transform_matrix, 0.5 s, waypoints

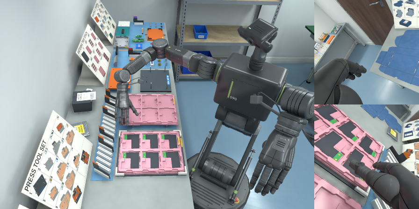R 330 -541 96, -1 0 -100, 80 59 -1, 24, tips 75 78 92, 21 130 111, 3 105 130, -17 120 115, -38 112 95. L 606 165 487, 0 0 -100, -100 0 0, 96, tips 15 12 123, 21 -106 124, 4 -106 125, -13 -107 122, -28 -104 102. Base. Camera 1109 106 1095, -64 -37 -67, -53 85 4
right matrix: -0.594 0.804 -0.011 0.330 0.804 0.594 0.004 -0.541 0.010 -0.006 -1.000 0.096; gripper: 0.024; thumb: 0.075 0.078 0.092; index: 0.021 0.130 0.111; middle: 0.003 0.105 0.130; ring: -0.017 0.120 0.115; little: -0.038 0.112 0.095
left matrix: 0.000 -1.000 -0.002 0.606 -1.000 0.000 0.001 0.165 -0.001 0.002 -1.000 0.487; gripper: 0.096; thumb: 0.015 0.012 0.123; index: 0.021 -0.106 0.124; middle: 0.004 -0.106 0.125; ring: -0.013 -0.107 0.122; little: -0.028 -0.104 0.102
base: 0.000 0.000 0.000

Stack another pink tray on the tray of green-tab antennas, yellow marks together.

right gripper: 0.070; thumb: 0.021 -0.013 0.123; index: 0.015 0.106 0.124; middle: 0.006 0.044 0.075; ring: -0.010 0.040 0.067; little: -0.021 0.039 0.060
left matrix: 0.000 -1.000 -0.003 0.606 -1.000 0.000 0.000 0.165 0.000 0.003 -1.000 0.488
base: 0.000 0.000 0.001
